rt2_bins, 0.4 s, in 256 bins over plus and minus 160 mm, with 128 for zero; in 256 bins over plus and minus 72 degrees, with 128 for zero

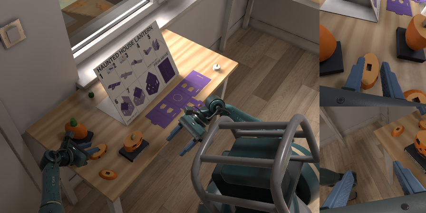R 403 -67 147, -1 82 -57, 100 1 -1, 70. L 624 182 66, 25 -78 -57, -95 -30 0, 28. Base. Camera -96 352 1139, 53 -37 -76, -56 -83 1

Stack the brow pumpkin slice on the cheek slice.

0 128 128 128 128 128 128 93 125 119 120 126 139 128 189 128 128 128
